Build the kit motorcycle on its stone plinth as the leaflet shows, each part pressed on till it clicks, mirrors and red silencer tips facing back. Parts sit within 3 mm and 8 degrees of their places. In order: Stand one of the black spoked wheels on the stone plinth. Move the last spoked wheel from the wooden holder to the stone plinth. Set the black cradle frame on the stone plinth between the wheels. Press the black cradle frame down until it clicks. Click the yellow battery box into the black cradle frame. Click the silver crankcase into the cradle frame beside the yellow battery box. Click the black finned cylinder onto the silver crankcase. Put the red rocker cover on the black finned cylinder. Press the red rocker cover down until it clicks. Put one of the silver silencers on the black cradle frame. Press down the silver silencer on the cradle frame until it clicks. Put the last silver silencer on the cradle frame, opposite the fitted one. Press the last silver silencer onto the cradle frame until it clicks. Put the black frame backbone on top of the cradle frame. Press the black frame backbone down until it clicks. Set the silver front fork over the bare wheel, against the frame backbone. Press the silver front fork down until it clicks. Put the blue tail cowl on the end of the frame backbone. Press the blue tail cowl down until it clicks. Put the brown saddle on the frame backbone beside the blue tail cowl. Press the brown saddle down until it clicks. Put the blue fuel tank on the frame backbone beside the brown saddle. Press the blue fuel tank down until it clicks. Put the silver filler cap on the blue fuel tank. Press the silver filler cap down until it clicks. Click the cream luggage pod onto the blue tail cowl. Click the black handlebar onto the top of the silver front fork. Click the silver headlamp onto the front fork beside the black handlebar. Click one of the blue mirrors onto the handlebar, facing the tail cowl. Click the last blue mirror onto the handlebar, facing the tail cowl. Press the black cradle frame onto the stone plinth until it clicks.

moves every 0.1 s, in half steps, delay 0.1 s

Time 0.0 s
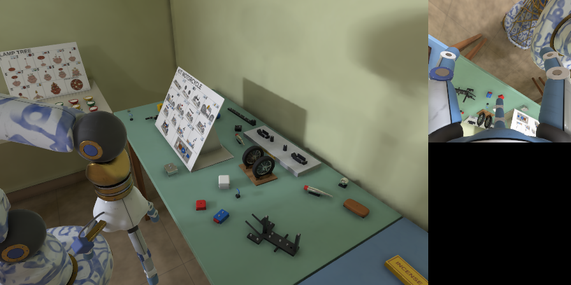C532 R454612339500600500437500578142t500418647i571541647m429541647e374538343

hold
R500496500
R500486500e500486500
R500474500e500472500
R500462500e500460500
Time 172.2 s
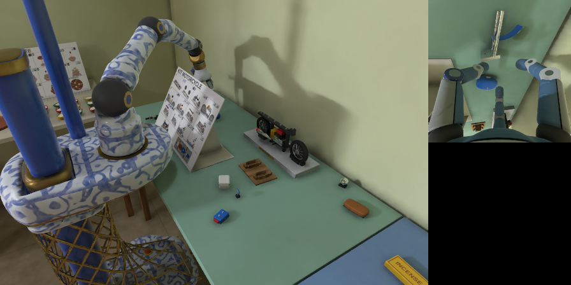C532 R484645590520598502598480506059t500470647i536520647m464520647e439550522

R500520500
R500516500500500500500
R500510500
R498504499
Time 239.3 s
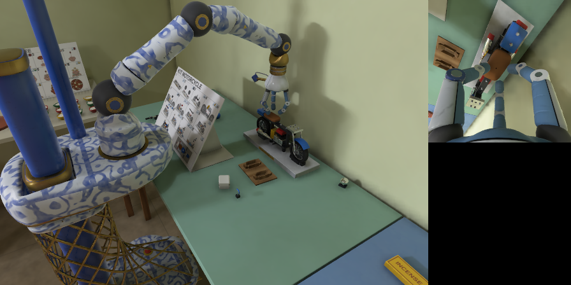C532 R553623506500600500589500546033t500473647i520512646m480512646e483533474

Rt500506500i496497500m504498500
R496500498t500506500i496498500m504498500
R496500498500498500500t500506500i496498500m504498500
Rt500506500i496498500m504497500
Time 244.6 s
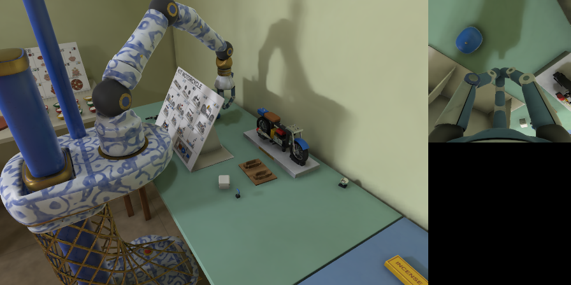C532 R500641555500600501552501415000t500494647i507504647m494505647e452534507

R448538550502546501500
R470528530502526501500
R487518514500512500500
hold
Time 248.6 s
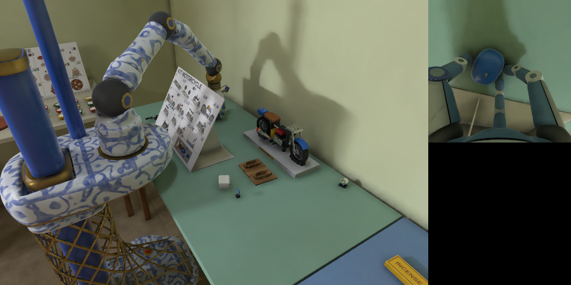C532 R493659562500600501530501404048t500438647i515509647m485509647e450545516

Rm505497500
Rt500505500i495497499m505497499
Rt500501500i498498499m502498499
Rt500507500i492495495m508495495
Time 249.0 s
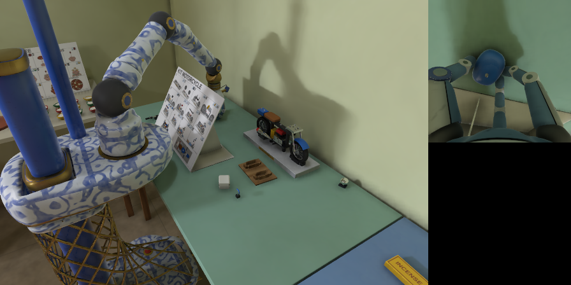C532 R493659562500600501530501404036t500446647i510506647m490506647e450545516

Rt500512499i487492491m513492491
Rt500516498i484490489m516490489
Rt500516498i488491492m512491492
Rt500516498i490491493
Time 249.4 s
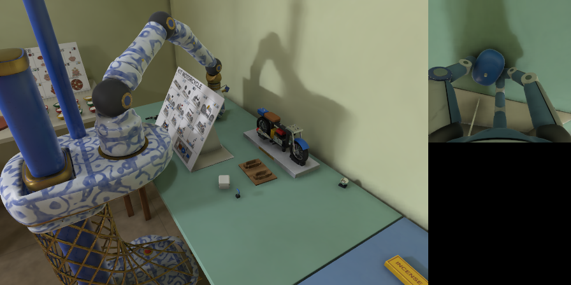C532 R493659562500600501530501404030t500447646i506505645m494505645e450545516

hold
Rm510491493
hold
R503494495500498500500
R507488486500494500500
R517480464500484500500i491490493m509490493
R529472443500472500500
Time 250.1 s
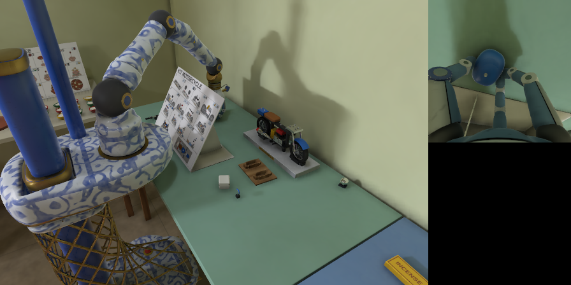C532 R495657558500600501535501406030t500447646i506505645m494505645e451542514

R543466418500462500500
R550462402499454502500
R556462391499450502500t500515498i492489494m509489493
R556462389499448502500
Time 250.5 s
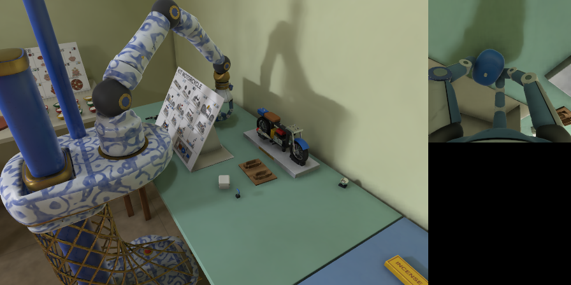C532 R505649539499600501562501422030t500447646i507505645m494504645e459531502

R557464388499448502500
R558464386499448502500m508490494
R558464386499448502500
R559464389499448502500
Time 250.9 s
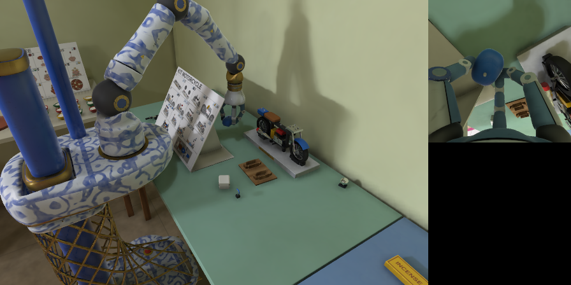C532 R516643519499600501585502447030t500446646i507504645m494503645e465525489

R561466389499448502500i493490495m507490494
R565466394499448502500
R574466400499448502500
R583464413499448502500
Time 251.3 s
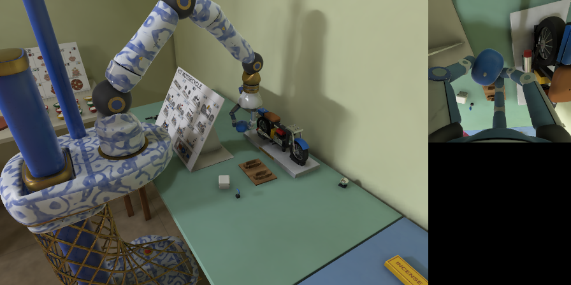C532 R531634493498600501599503487030t500446646i506503645m493503645e473521471

R592464441499448502500
R600466472499448502500
R604468505499448502500i494490494m507490494
R599474529500452500500
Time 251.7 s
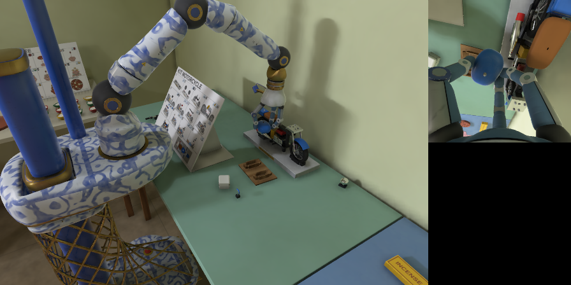C532 R549628485496600499598504520030t500446646i506503645m493503645e481526465

R580484537500462500500
R558494536501472498500i495490495m506490495
R533502524501484498500
R514506513501492498500
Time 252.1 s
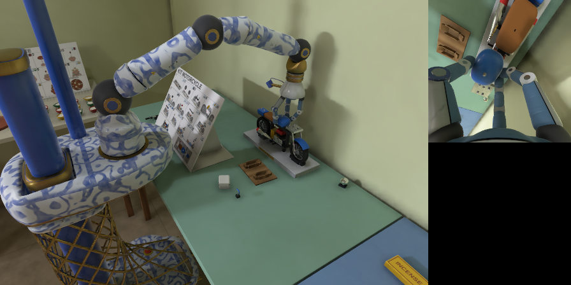C532 R564625492496600499590504544030t500445646i506503645m493503645e491541467

R505504504
hold
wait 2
R501500503
R505502504497500501500
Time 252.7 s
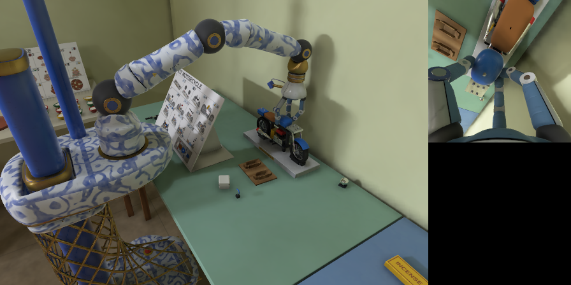C532 R565625492496600499589504546030t500445646i507503645m493503646e492544468

R504506502
R502508501
hold
hold
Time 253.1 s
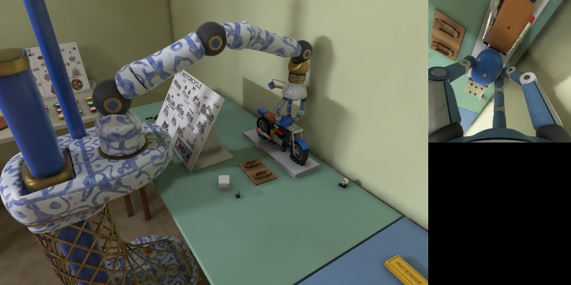C532 R566627493496600498589505546030t500445646i507503645m493503646e493546468

R500500500
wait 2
R499502497
hold
R499504497
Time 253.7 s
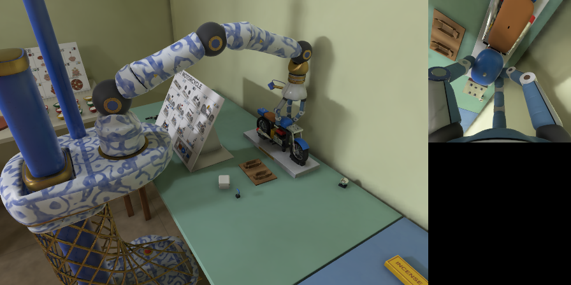C532 R566627493496600498589505546030t500445646i507503645m493503646e493546468

R500506500
R500508500
R500508500
hold
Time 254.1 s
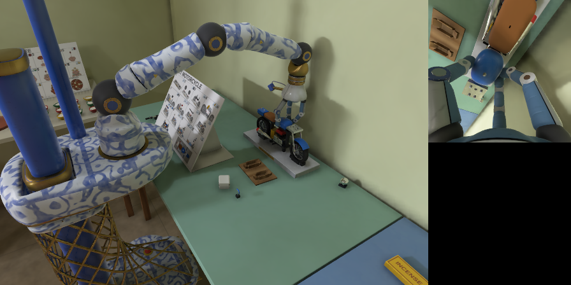C532 R566628493496600498589505546030t500445646i507503645m493503646e493547468

Ri496490495
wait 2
Rt500509500i498495498m503495498
R500504500t500501500i499500500m500500501
Rt500499500i501500500m499500500
R500502500t500499500i502501500m498501500
R500500500t500498500m498501499
R498498499t500498500i503501500m497501500
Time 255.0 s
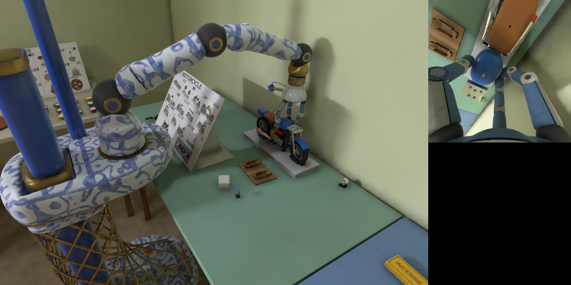C532 R566629493496600498589505546034t500443646i508504645m492504646e494547468

R500490500t500492500i514507501m487507500
R500480500t500488500i523513501m479513501
R500462500t500484500i530518501m471517501
R500450500t500482500i532519501m468519501
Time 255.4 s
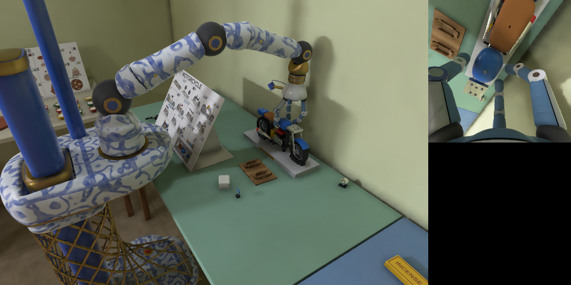C532 R566625493496600498589505546071t500431646i527515647m474515647e493545468

R500464500t500488500i528517500m471517500
R500486500
Rt500498500
Rt500500501
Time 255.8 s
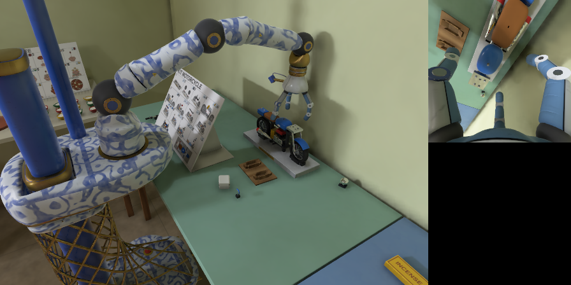C532 R566620493496600498589505546120t500418646i553531647m447530647e492544468

Rt500501500
Rt500507500i499499500m501500500
R498500499t500516500i494496500m506497500
R496500498t500516500i490494500m510494500
R495500496501500498500t500514500i489494500m510494500
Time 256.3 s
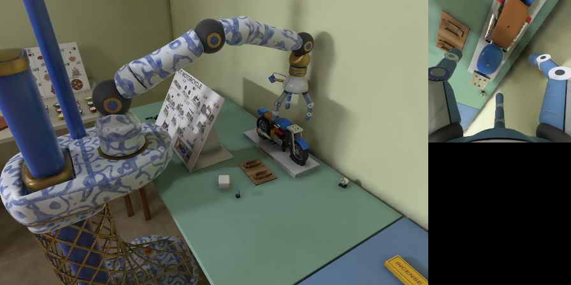C532 R565620493496600498589505546111t500429647i552530647m448530647e492544468

R495500496t500510500i489494500m510494500
R495500497t500509500i489494500m510494500
R496500498t500508500i490494500m510494500
R496500498t500509500i490494500m511494500
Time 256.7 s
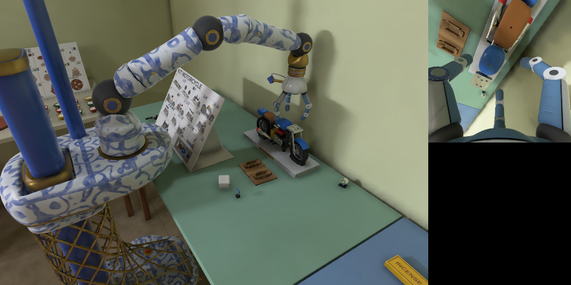C532 R564620492497600498589504546083t500443647i539522647m460523647e491542467

R495498497t500510500i490494500m511494500
R495498497501500498500t500510500i489494500m511494500
R495500497t500512500i489494500m511494500
R495502497t500512500i489494500m511494500
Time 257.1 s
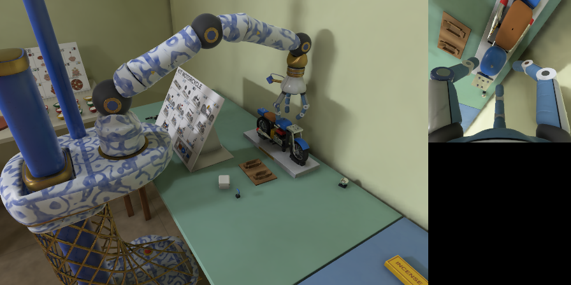C532 R564620491497600498589503546056t500454647i527516647m472516647e490539467

R496500498t500513500i489494500m511494500
R496498498t500513500i491494500m510494500
R495498497t500513500i495497500m505497500
R495500497503498499500t500513500i496498500m504498500
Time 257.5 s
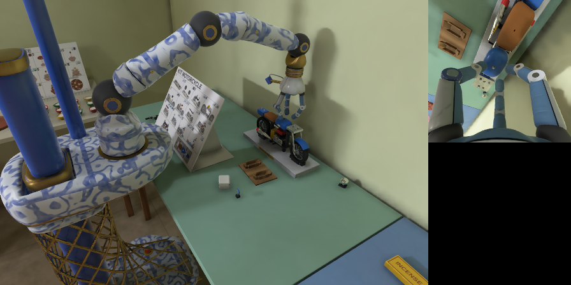C532 R563620491497600498589503546028t500470647i516509647m484509647e489538467

R495500497t500513500
R495500497t500506497i491495495m509494495
R496500498t500502499i499500499m501499499
R496500498t500502500i501500500m499500500
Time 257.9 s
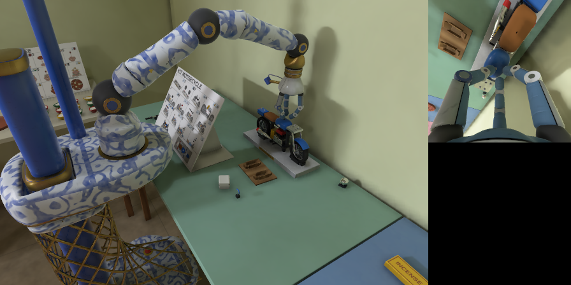C532 R562620491498600500588502547011t500483646i510506645m490506645e489537466

R495500497501500498500i504502502
R495500497
R495500497
R497500496
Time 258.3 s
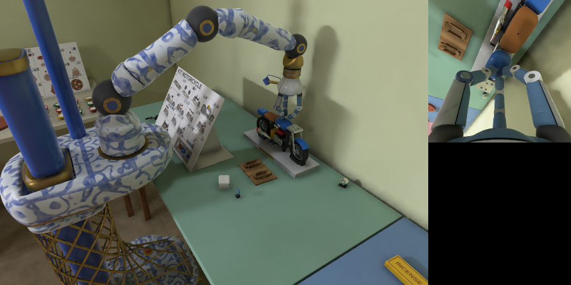C532 R561621490499600500588501547014t500485647i513507646m487507646e488535465

R497498496
R495498497
R495500497501500498500
R496500498
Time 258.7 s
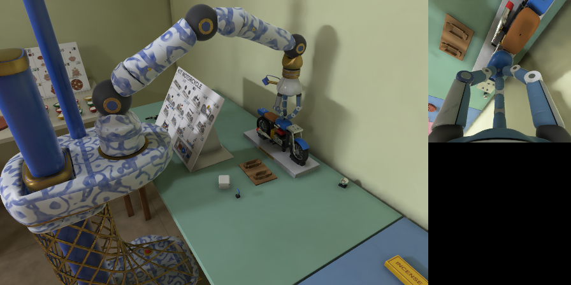C532 R560620490499600500588501547014t500485647i513507646m487507646e487533465

R495500497
R495500497
R495500497
hold
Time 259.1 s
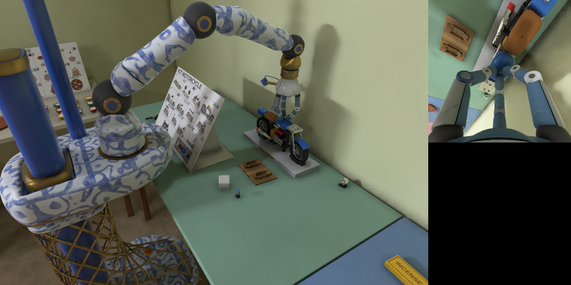C532 R559621489500600500588500547014t500485647i513507646m487507646e486532464

R496500498501500498500
hold
hold
hold
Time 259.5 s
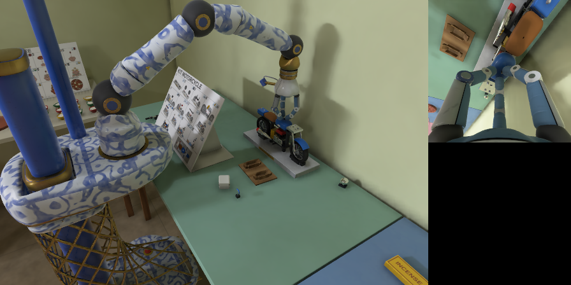C532 R558621489501600501588499547014t500485647i513507646m487507646e485531464

R499506497499500502500
R499510497
R498514499
R500516500
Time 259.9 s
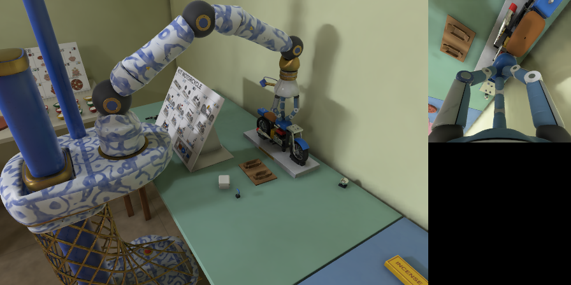C532 R558622489500600500588500547014t500485647i513507646m487507646e486532464

R500518500
R500522500m500501501
R497524501
R497526501i500502502m500503502
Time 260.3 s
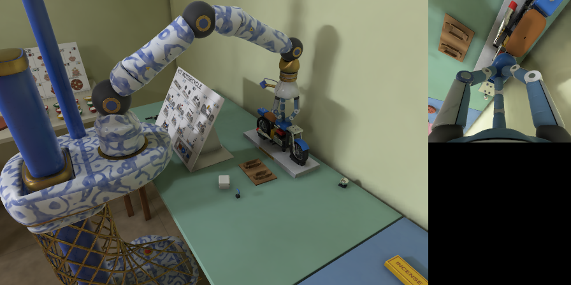C532 R559623489501600501588499547013t500485647i513506645m487506645e486532464

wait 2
Ri501502503m500503503
Rm500504503
Ri501503503
hold
Rm500505503
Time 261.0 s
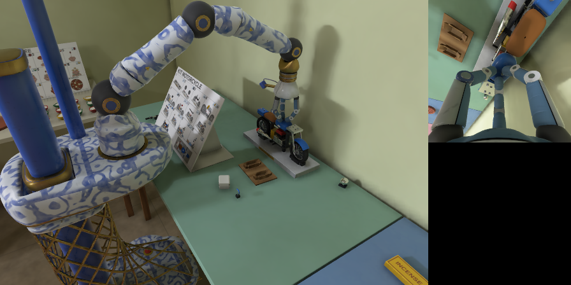C532 R559623489501600501589498546013t500485647i513507646m487506646e486532464

R498518499
R498512499i501504503
R497504501m499505503
R497498501i501503502m499505502
R500492500
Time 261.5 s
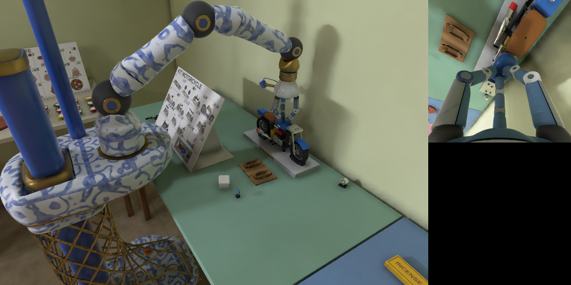C532 R558622489500600500589500547014t500485647i513509648m488508648e486532464

R502488501
R500490500i500499499m499499499
Ri500498498m500497498
hold
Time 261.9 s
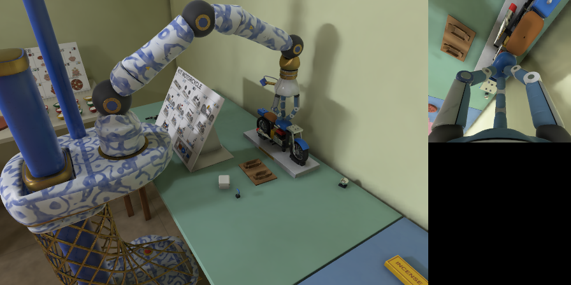C532 R558620489500600500588500547016t500485647i513509648m487510648e485532464

Rm500498499
R500498500t500498500i502501500m498500500
R499492502t500495500i504502500m495502500
R496484505m496502500
R484478519500498500500
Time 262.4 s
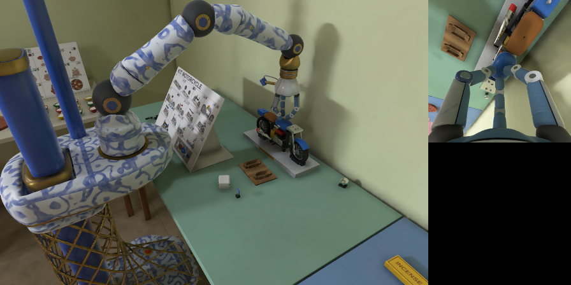C532 R558619489500600500588500547020t500482647i515509647m485509647e485531464

R471480537
R453488562500498500500
R438498581500498500500
R424510595
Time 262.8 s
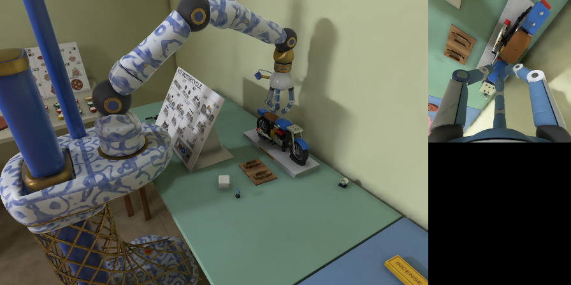C532 R551616498500600500588500548023t500480647i517510647m483510647e479526469

R422518600500498500500
R421520602502496501500
R421520602502496501500
R419520601
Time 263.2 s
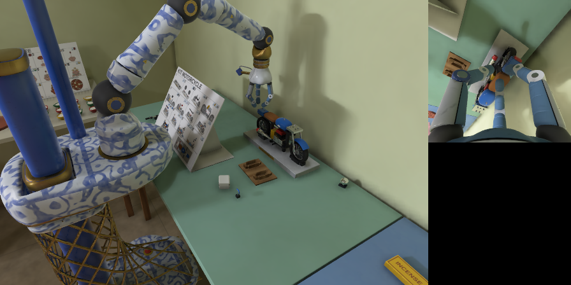C532 R534620519500600501587500550024t500480647i517510647m483510647e472524478

R420520604500496500500
R420520604
R421522602502496501500
R419522601
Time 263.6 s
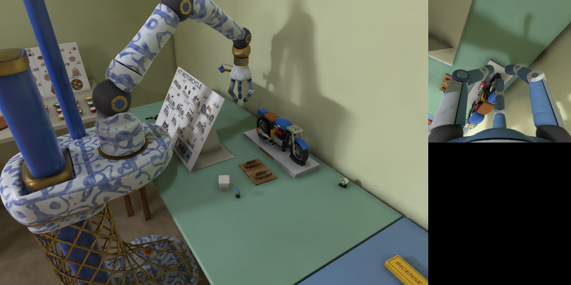C532 R519624538500600500586500551024t500480647i517510647m483510647e468525487

R419520601502496501500
R419520601
R418520599500496500500
R414522594
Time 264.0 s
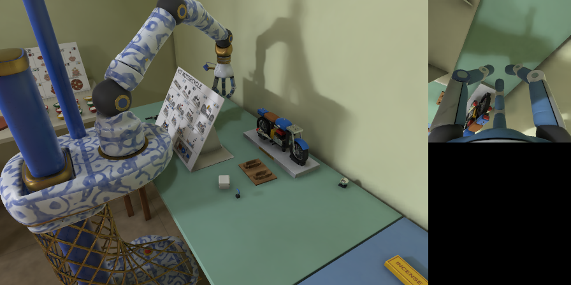C532 R500629562499600500585500553024t500480647i517510647m483510647e460532501

R408522592503498499500
R405520585503498499500
R402520582502496501500
R398522576502496501500
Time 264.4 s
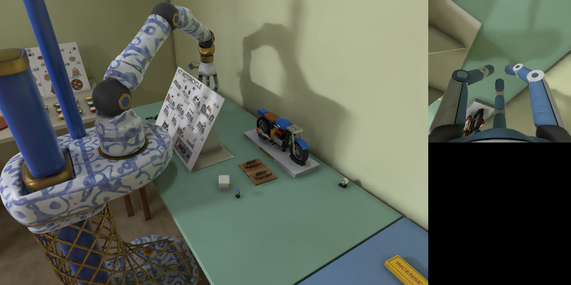C532 R480633581500600500584500555024t500480647i517510647m483510647e451540512

R391522568
R387520557503496499500
R381520546
R378522529500496500500
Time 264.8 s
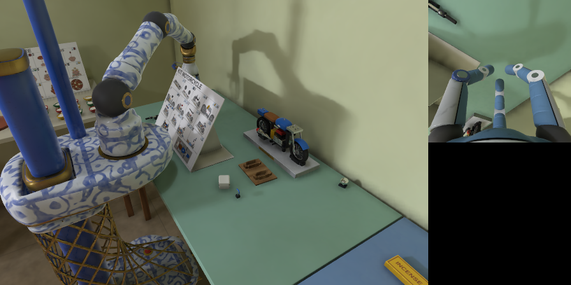C532 R460637593500600501582500557024t500480647i517510647m483510647e443546519

R374520518
R373520507502498501500
R373522498502496501500
R371522492
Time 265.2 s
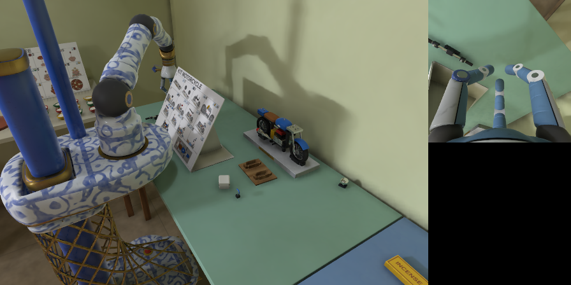C532 R434642598500600501581500558024t500480647i517510647m483510647e430547522

R372520491500496500500
R372520491
R373520489
R377522489501498503500
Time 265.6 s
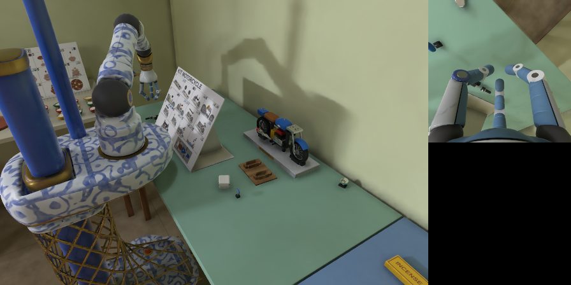C532 R404647595500600501580500560024t500480647i517510647m483510647e413548523

R383524489501496503500
R407524491
R430522494500498500500
R460516496
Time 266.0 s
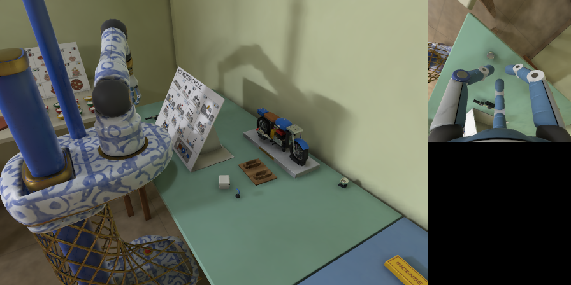C532 R383651593499600501579500562024t500480647i517510647m483510647e404552523

R484514497
R496506500
R500502500
hold
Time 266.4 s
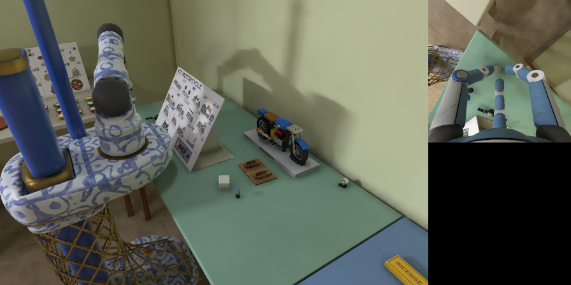C532 R378654593499600501578500562024t500480647i517510647m483510647e401554524

hold
R502504496
R503512493
R503522493498502499500
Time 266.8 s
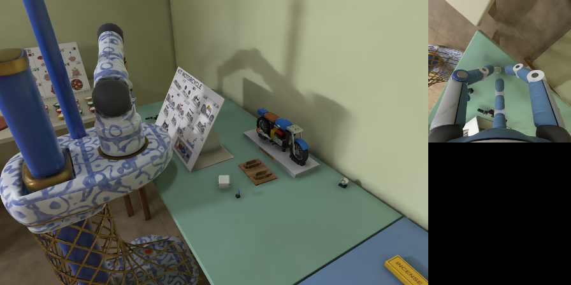C532 R378655592499600501578500562024t500480647i517510647m483510647e401554524

R503528495
R500524496
R501514498
hold
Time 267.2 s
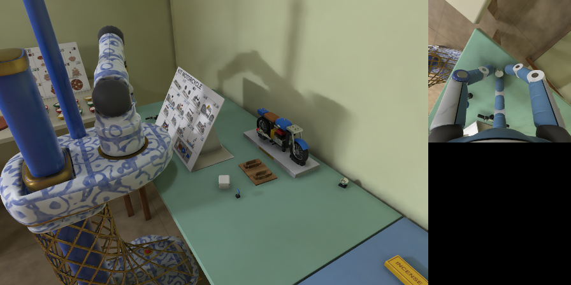C532 R378660591500600500579500561024t500480647i517510647m483510647e400557524

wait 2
Rt500505500i495497500m505497500
hold
Rt500505500
Rt500505500i495497500m505497500
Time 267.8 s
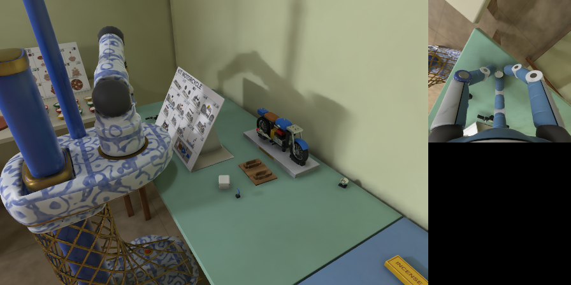C532 R378660591500600500579500561017t500483647i514508647m486508647e400557524

Rt500503500i495497500m503498500
Rt500503498i496498497m504497497
Rt500506497i492496495m508495495
Ri493496495
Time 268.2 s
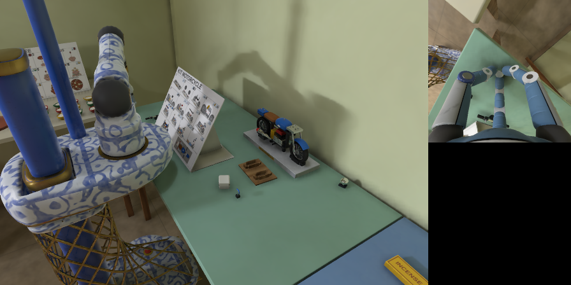C532 R378660591500600500579500561012t500485647i512507647m488507647e400557524

Rm507496496
Rt500505497
hold
hold
